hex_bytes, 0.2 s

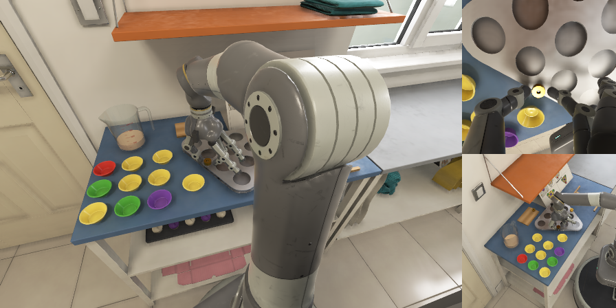R -80 490 515, 2 100 -1, 96 -2 -28, 32, tips 0 -29 176, 30 114 166, 0 27 178, -30 114 166. Base. Head -31 42. Camera 1299, 0 67 74, 100 0 0

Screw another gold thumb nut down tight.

8067FF8057FC818343C9D8008008008008477CC8008008008008137F2800800800800800
